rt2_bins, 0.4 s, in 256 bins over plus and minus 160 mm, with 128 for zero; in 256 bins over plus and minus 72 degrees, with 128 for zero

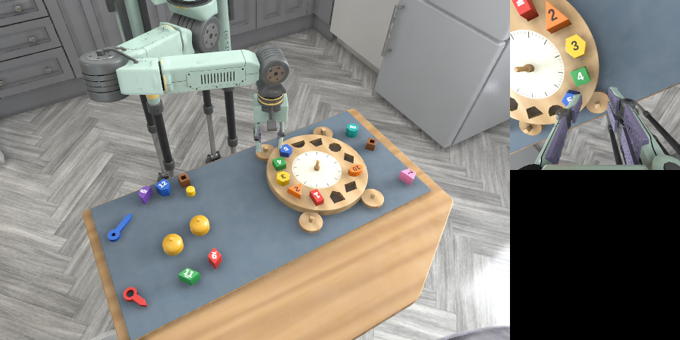R 562 59 95, 0 0 -100, -44 -90 0, 43. Base. Camera 1205 -324 838, -58 31 -75, 47 88 0

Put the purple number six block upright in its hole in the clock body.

0 117 35 129 128 127 115 163 128 128 128
